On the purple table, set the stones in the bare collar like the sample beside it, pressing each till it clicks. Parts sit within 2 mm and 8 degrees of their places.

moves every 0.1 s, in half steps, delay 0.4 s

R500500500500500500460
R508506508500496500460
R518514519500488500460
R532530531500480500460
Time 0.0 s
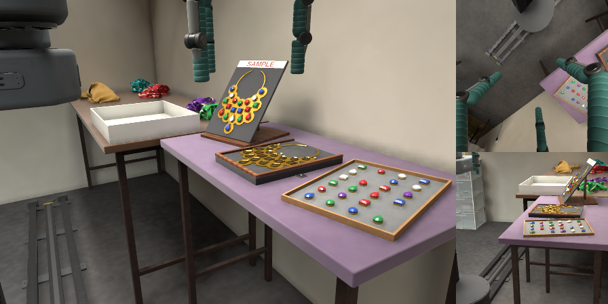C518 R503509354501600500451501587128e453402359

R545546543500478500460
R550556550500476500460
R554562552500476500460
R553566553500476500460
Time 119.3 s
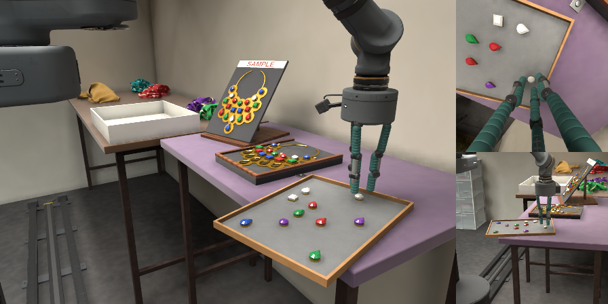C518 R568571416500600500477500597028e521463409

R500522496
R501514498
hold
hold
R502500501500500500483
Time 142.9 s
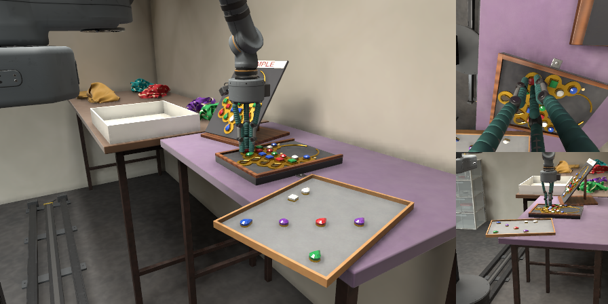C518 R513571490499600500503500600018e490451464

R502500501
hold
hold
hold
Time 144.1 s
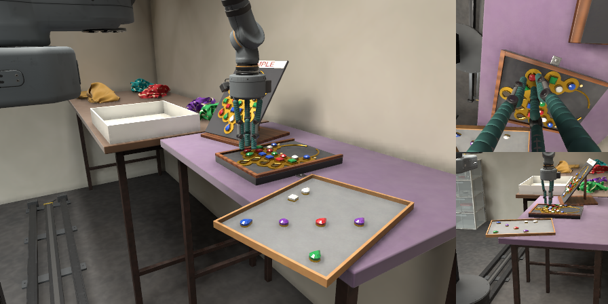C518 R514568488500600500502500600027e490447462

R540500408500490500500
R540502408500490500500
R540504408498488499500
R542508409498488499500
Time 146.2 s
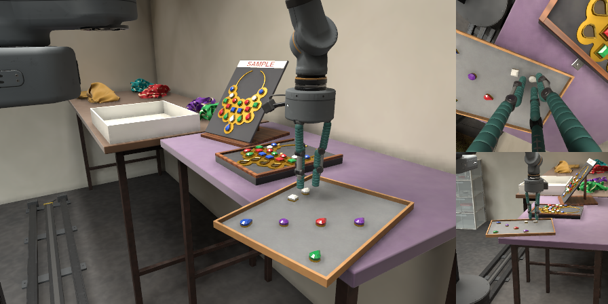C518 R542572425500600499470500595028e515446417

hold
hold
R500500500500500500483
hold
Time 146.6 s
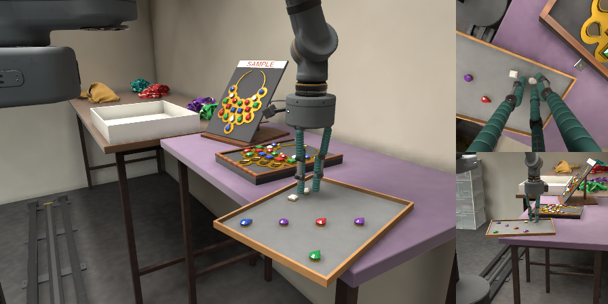C518 R542575425499600499470500595028e516449417

hold
hold
hold
hold
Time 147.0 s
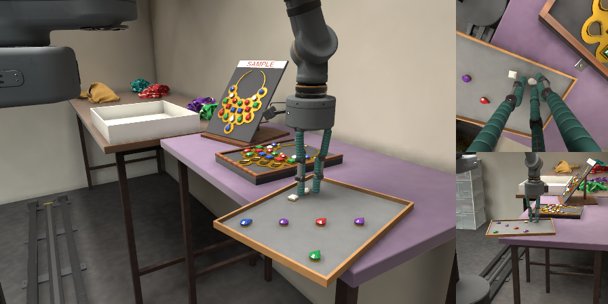C518 R542576425500600499470500595026e516450417

R498500499500500500493
hold
R500500500
hold
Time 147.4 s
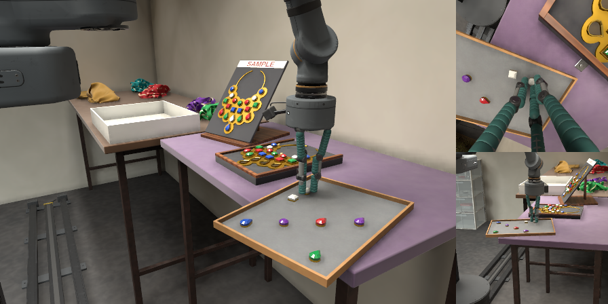C518 R542576425500600499470500595017e516450417

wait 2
R499478502
R497454507
R489448521500504500500
R479458539500510500500
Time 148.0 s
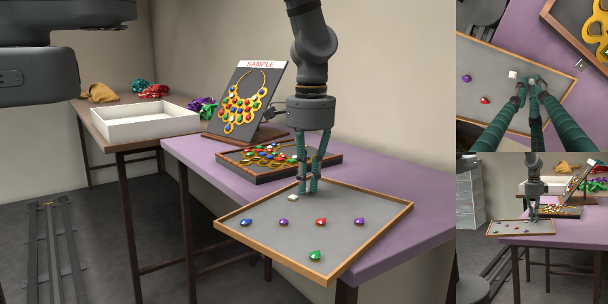C518 R542576425500600499470500595017e516450417

R469472561500512500500
R462482577499514502500
R456492586499514502500
R456498586500514500500
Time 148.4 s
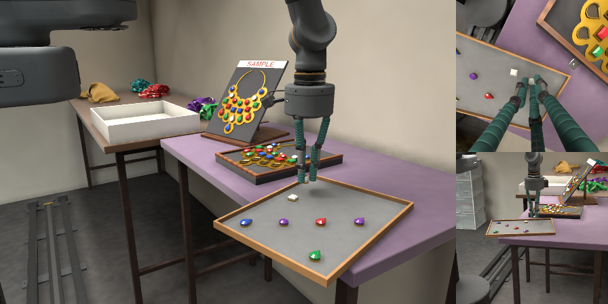C518 R541568427500600500471500596017e513443418

R456500586500512500500e468502558
R457500584500512500500
R455500583500514500500
R455502583502514501500
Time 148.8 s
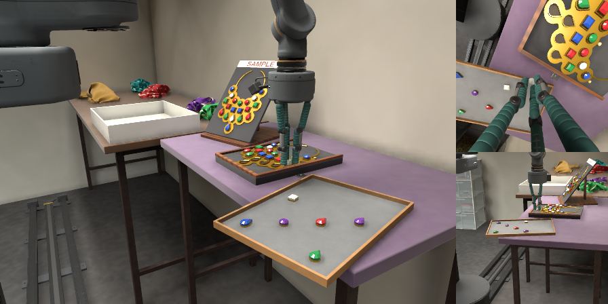C518 R533564443500600500481500598017e507439430

R464504569500514500500
R476506551500514500500
R487508529502512501500
R494512513502508501500
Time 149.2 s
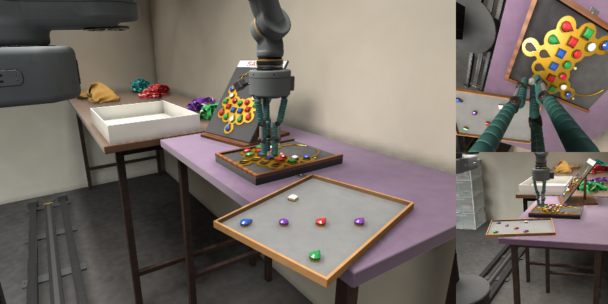C518 R523564463500600499492501600017e498440446

R498516506
R499516502
R500510500
hold
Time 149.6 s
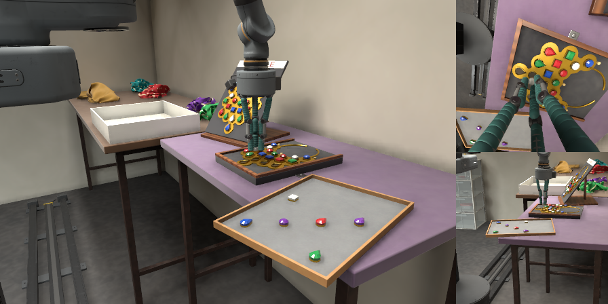C518 R518565473499600499502501600017e495442452

hold
hold
R501508498
R501514498
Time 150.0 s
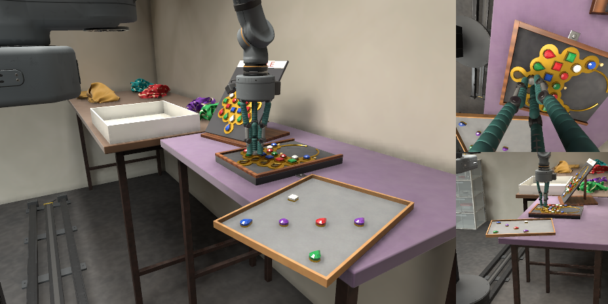C518 R518568473499600500502500600017e495444453

R501516498
R500516500
R500518500
R500520500
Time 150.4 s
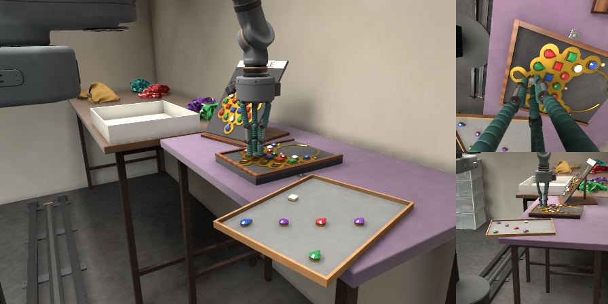C518 R518570473499600500502500600017e496445453

R500520500
hold
hold
R502510501497500501508
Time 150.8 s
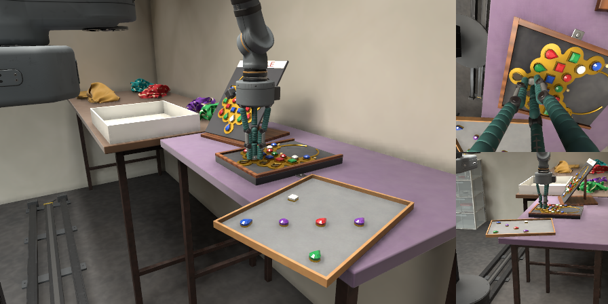C518 R517571473500600500502500600016e496447453

R502502501497500501510
R500500500500500500506
hold
R499498497500500500500
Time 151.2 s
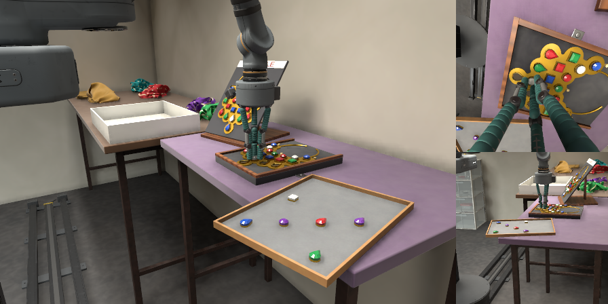C518 R517571473500600500502500600017e496446453

hold
hold
hold
hold
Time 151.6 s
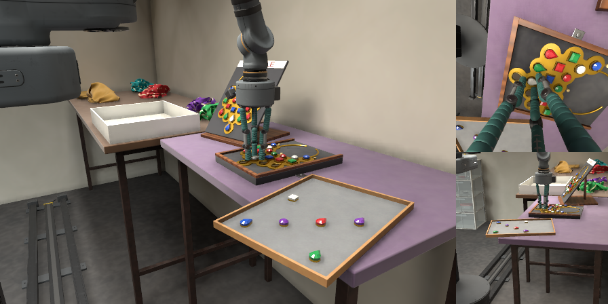C518 R517571473499600500502500600027e496446453

hold
hold
R501490498
R499478493500500500505
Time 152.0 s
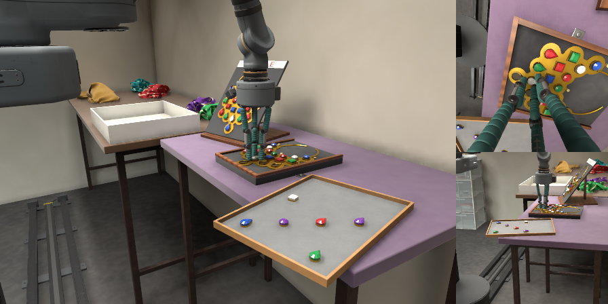C518 R517571473499600499502501600023e496446453

R495476476
R493482456
R492488429
R489492410
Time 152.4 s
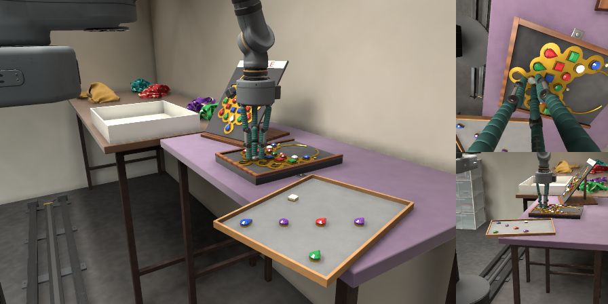C518 R517569472499600499502501600023e496444453

R486496400
R485498400
R485500400
R486500402
